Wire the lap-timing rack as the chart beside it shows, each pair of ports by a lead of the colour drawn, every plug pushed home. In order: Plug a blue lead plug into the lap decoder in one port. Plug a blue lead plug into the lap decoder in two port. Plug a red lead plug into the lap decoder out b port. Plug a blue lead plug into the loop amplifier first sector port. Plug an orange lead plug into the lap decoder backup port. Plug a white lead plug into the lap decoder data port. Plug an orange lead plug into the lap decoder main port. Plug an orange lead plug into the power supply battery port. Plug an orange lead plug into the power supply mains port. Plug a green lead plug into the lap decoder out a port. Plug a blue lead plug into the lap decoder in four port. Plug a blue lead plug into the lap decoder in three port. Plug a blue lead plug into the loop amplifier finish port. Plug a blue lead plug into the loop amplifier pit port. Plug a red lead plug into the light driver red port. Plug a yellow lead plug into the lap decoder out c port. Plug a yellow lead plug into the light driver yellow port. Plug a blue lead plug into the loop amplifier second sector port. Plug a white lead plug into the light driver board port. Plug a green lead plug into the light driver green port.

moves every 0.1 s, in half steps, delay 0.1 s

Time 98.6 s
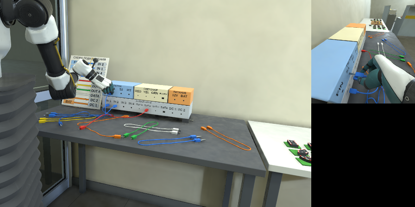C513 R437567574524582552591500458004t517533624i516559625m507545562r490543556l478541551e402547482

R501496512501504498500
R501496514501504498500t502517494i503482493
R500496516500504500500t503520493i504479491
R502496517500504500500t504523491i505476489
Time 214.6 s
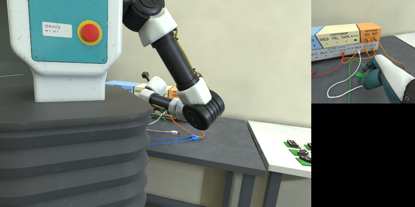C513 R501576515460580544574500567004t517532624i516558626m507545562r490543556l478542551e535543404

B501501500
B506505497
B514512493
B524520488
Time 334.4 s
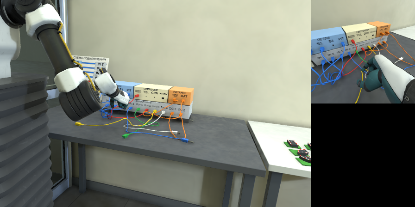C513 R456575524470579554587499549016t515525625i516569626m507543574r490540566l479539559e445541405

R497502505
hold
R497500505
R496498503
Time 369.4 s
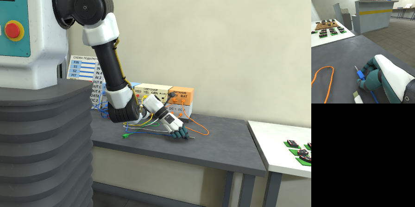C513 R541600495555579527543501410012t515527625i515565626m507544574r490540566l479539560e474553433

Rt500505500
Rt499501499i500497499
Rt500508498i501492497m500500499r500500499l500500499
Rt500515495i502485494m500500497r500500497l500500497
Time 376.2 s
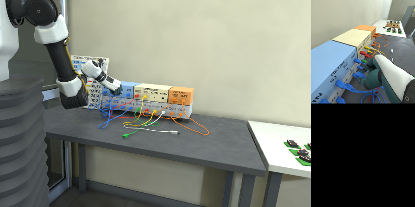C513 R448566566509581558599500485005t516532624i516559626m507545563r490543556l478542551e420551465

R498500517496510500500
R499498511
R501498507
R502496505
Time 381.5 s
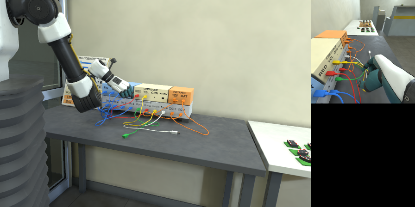C513 R469565541531581549584500446016t515525624i515569625m506543574r490540566l478539560e436551456

hold
hold
hold
B500499499
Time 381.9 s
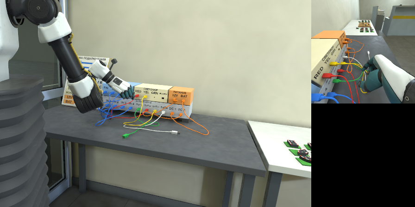C513 R469565540532581549584500445016t515525624i515569625m506543574r490540566l478539560e437551455

B498494490
B495485475
B491477460
B490473454
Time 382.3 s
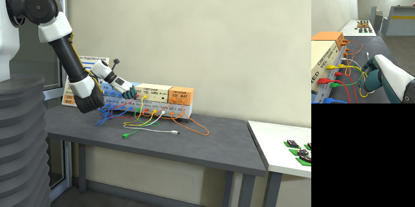C513 R473565538533581548583500443016t515525624i515569625m506543574r490540566l478539560e441551452

B490475457
R498496499 B493482469
B497492486
hold
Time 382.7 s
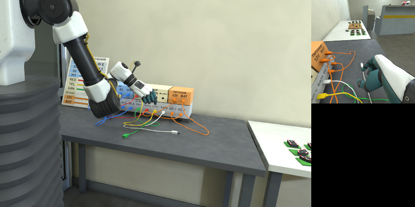C513 R500566521538582543575500434016t515525624i515569625m506543574r490540566l478539560e455551441

hold
hold
hold
hold
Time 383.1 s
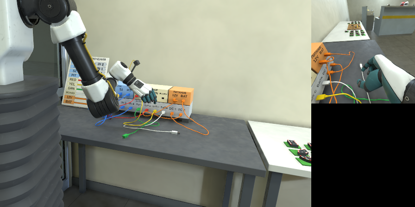C513 R499565520539581543574500433016t515525624i515569625m506543574r490540566l478539560e455551441

hold
hold
hold
hold
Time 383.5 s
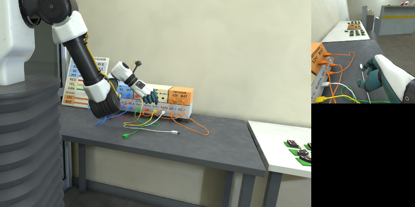C513 R501565520539582543574500433016t515525624i515569625m506543574r490540566l478539560e455551441

R505500496500502500500
R536512476500508500500
R567526456499514502500
R583534447499518502500
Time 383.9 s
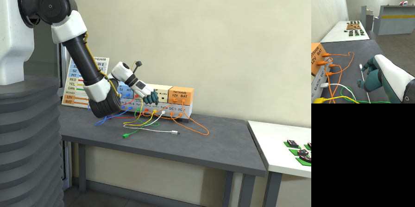C513 R503566518540582542573500431016t515525624i515569625m506543574r490540566l478539560e458550439

R578534449499518502500
R558528463501524498500
R535520482503532495500
R503522499504536493500
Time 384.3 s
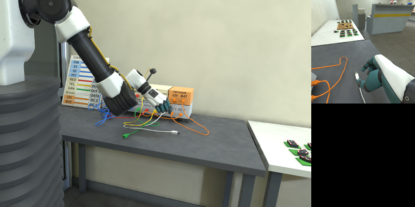C513 R519574508545582536562500422016t515525624i515569625m506543574r490540566l478539560e470544432

R480532507504532493500
R483554502503522495500
R498568492501510498500
R504548488
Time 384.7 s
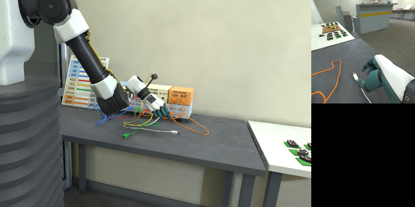C513 R519582508555579527543500410016t515525624i515569625m506543574r490540566l478539560e462547441

R503514495500500500500
hold
hold
hold
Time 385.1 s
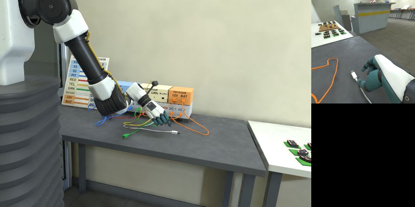C513 R520588506556579526542500409016t515525624i515569625m506543574r490540566l478539560e460548441

R496498498
R507504499
R521514502
R533520506500502500500
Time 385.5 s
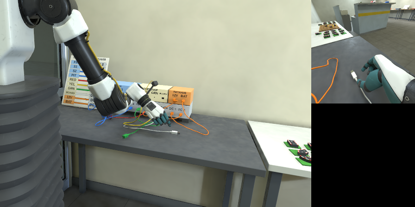C513 R520589506556579526542500409016t515525624i515569625m506543574r490540566l478539560e460548441

R535524507
R528524506
R512528502
R502526501
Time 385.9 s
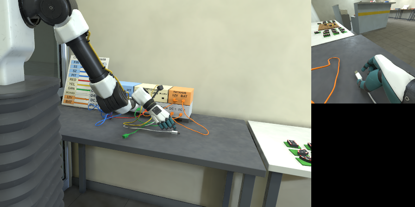C513 R528595508556579525541500409016t515525624i515569625m506543574r490540566l478539560e461546446

R497520501
R501510507
R504506518
R504502518
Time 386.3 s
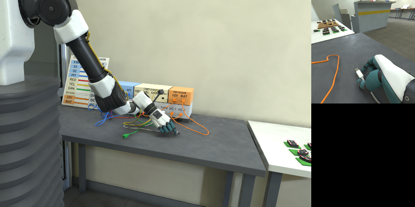C513 R528599509556579525541500409016t515525624i515569625m506543574r490540566l478539560e459546448

R502500510
Rt499498501
hold
Ri499499500
Rt499504500i499495500
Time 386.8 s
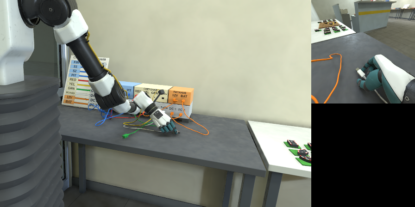C513 R529600511556579526541500409015t516526624i516569625m506543574r490540566l478539560e459545452

Ri500495500
R498500499t499505500i500494500
Rt500504500i501493500
Rt499504500i500494500
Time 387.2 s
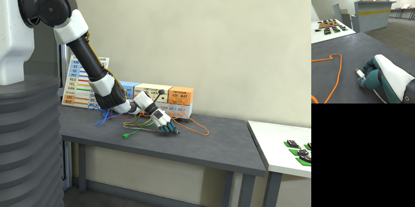C513 R529600511556579526541500409010t516530624i515565626m506543574r490540566l478539560e459545452

Rt499505500i500493500
Rt499504499i500494498
Rt501511496i502488495m500500497r500500498l501501498
Rt501518494i503482493r500500497
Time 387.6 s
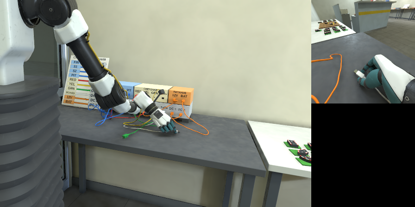C513 R529600511556579526541500409006t515531625i515561626m506543574r490540566l478539560e459545452

Rt501519493i503482493m500500497r500500497l501500497
Rt501519493m500500497r500500497l501500497
Rm500500497r500500497
Rt501518494m500500497r500500497l500500498
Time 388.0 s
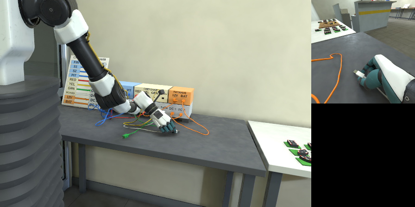C513 R529600511556579526541500409003t516533624i516559625m506544571r490540563l479539557e459545452

Rm500500497r500500497l500500498
hold
R497478496498496499500t502525490i505476489m500500497r500501498l500501498
R496442498498488499500t502527489i505474488m500500497r500501498l500501498
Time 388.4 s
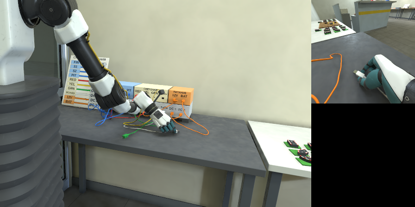C513 R529600511556579526542500409003t516533624i516559625m506544567r490540559l479540554e459545452

R503410490500478500500t503524491i504477490m500500497
R511402474499474502500t504520493i504480492m500501498r499501498l500501499
R510404478498468504500t505523491i503476489m500501498l500501499
R494408506497464505500t507525489i501473487r500501499
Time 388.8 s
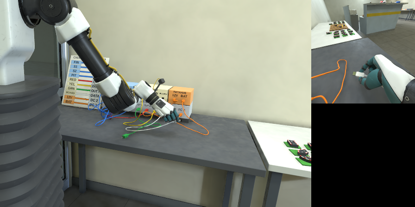C513 R530583509551579533555500417002t513535623i520559626m506544563r490541557l478541552e468544439

R478422541495462504500r500502499
R465446570495466504500t507523491i504476490
R457468588496470503500t506521492i504478491
R455478596497472501500t505512496i502486495l500501499
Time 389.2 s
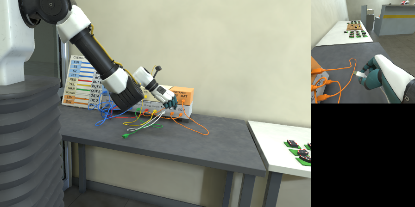C513 R525569519538582543575500434003t514534623i517560625m507545562r490543556l478541551e475540435

R454484598497472501500t505511497i500487496
R454486594500470500500t505514495i501485494
R456486586503468499500t504517494i503482493
R462482571503462499500t503520493i504479492
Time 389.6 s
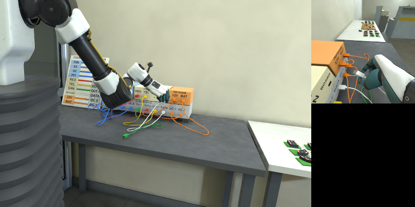C513 R516567539528583549587500451004t517534624i516560625m507545562r490543555l478542550e464543450

R477486551505456498500t503523491i504477490l500499501
R498498533505452498500t503525490i504474488
R511506517505460498500t503526489i503473487
R509504505503478499500
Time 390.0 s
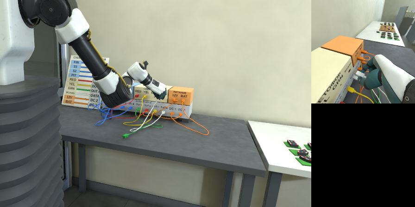C513 R513566550512582556598499480003t517534624i516559625m507545562r490543556l478542551e464543451

Rt503524490i504476489
Rt502515495i502483494l501501499
Rt502510497i500487495
hold
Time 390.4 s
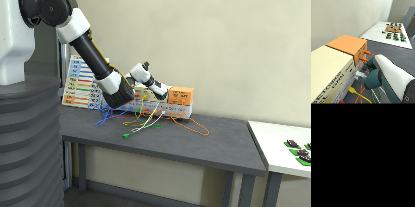C513 R513566551509581558599500486003t516534624i517560626m506545562r490543555l478542551e466542448

Rt503511497
R502498501501504503500i502488496
R505502507500512504500
R504504514498516504500
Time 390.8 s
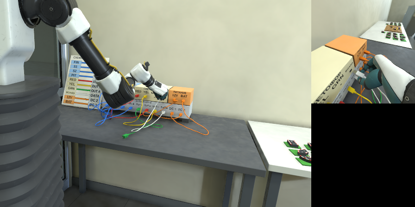C513 R514566551509581558599501484004t517533624i516559625m507545562r490543555l478542550e466542449

R501502514
R501496512500504500500
R501496507
R500496504501504498500
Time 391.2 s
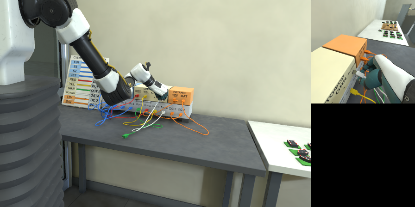C513 R515567554511582557597502477004t517533624i517560625m507545562r490543555l478542550e463542455

R499494506501508498500
R498494508500512500500t503515495i501486495l500499501
Rt504518494i502483494
Rt503521492i503480492
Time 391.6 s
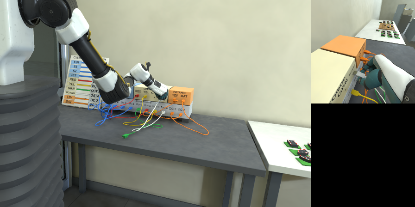C513 R515567555515582556596502472004t517533624i516559625m507545562r490543555l478542551e461541458

Rt503523491i504478491
Rt503525490i505475489
Rt502524490i505475488
R498496499501498498500
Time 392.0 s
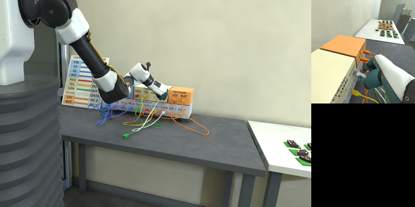C513 R515567555515582555596502471000t518536623i516558625m507545562r490543556l478541551e461541459

R496496486501492498500
R494496474500488500500
R494496477t500516494i503484494
R496496486500496500500t499513495i502486495
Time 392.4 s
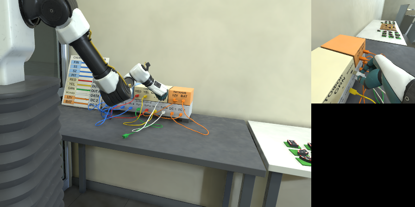C513 R514567553513582556597501476000t519536624i516557625m507545562r490543556l478541551e463542454

Rt498509497i501490497
Ri502489496
R497496501
R499496502501502498500
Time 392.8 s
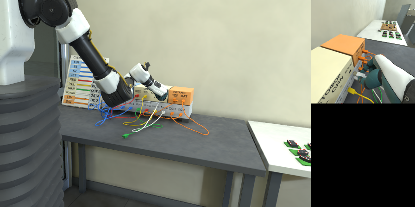C513 R514567551512582556597501477002t517535624i516558625m507545562r490543556l478541551e464542452

R497494510498508490500
R494492515494512486500
R493492517495508488500t501512496i502487495
R498494512t501511496i502489496
